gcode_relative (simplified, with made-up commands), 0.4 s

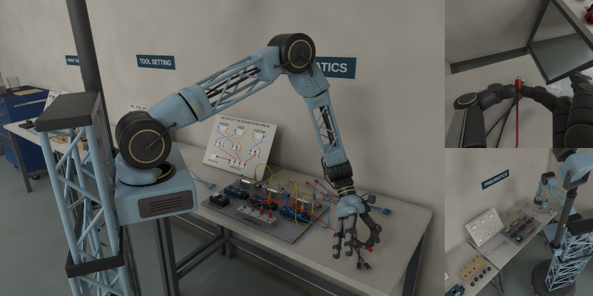R 717 -138 64, -1 -69 -72, -98 -13 14, 5, tips 0 -17 158, 30 105 171, 0 12 160, -30 107 171. Camera 58 -880 795, 23 90 -37, 96 -27 -6

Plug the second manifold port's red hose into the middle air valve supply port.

G91 G1 X0.0 Y0.1 Z4.5 A0.0 B0.0 C0.0 S0.0
M100 (index) 0.0 -4.7 2.7
M100 (middle) 0.0 -1.1 -1.1
M100 (ring) 0.0 -4.0 2.1
